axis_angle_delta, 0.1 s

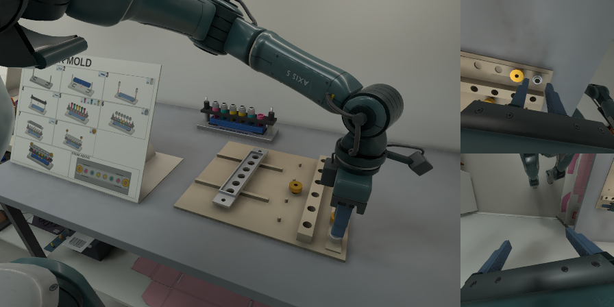R 317 -153 492, 0 0 -100, 0 100 0, 110. L 407 321 61, 0 0 -100, -33 -94 0, 34. Base. Camera 246 -42 425, -7 84 -54, 100 8 0

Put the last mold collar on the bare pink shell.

right position: 0.0 0.0 0.0
left position: 0.0 0.0 -2.0; rotation: -0.87 -0.32 -0.37 0.1
base: 0.0 0.0 0.0
